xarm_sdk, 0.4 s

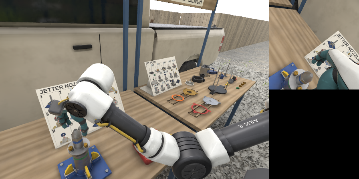R 642 -239 1044, 1 0 -100, 91 -42 1, 70, tips 14 4 124, 24 87 125, 5 90 125, -10 41 59, -22 40 54. Base. Camera 437 82 1377, 3 -88 -47, -100 -5 5
arm.set_servo_cartesian([642.5, -239.0, 1043.6, 179.6, -0.3, 65.5])
arm.set_gripper_position(616)
arm.move_thumb(13.9, 4.2, 124.0)
arm.move_index(24.2, 87.4, 125.3)
arm.move_middle(4.8, 90.0, 124.6)
arm.move_ring(-9.8, 41.1, 59.3)
arm.move_little(-21.6, 39.6, 53.8)
base.move(0.0, 0.0, 0.0)

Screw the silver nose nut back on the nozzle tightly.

arm.set_servo_cartesian([607.9, -225.8, 1121.8, 179.7, -0.3, 65.3])
arm.set_gripper_position(669)
arm.move_thumb(14.7, 1.6, 123.9)
arm.move_index(23.9, 92.8, 124.8)
arm.move_middle(6.3, 92.3, 125.2)
arm.move_ring(-9.8, 40.5, 65.0)
arm.move_little(-21.6, 39.4, 56.4)
base.move(-0.2, -0.1, 0.0)
